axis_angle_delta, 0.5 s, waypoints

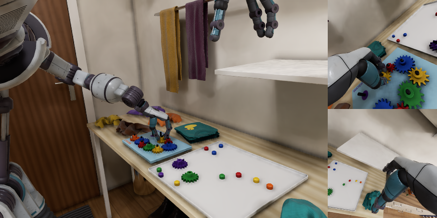R 566 -352 525, 0 0 -100, 100 0 0, 119, tips 21 -14 152, 30 130 154, 6 130 155. L 566 258 53, 2 -1 -100, -99 12 -2, 15, tips 22 -40 153, 34 -75 155, 9 -75 154. Camera 165 -845 518, 35 90 -26, 92 -38 -8

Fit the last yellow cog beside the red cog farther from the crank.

right position: 0.0 0.0 0.0; thumb: 0.0 0.0 0.0; index: 0.0 0.0 0.0
left position: 0.0 -0.5 2.4; gripper: 3.0; thumb: 0.0 0.8 0.0; index: 0.0 -0.9 0.0; middle: 0.0 -0.8 0.0
